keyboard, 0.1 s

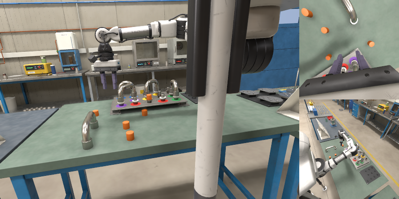R -196 148 749, -1 100 0, -97 -1 23, 41. Base. Camera 313, -2 29 96, 100 6 0

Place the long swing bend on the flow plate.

> a7 s21 q3
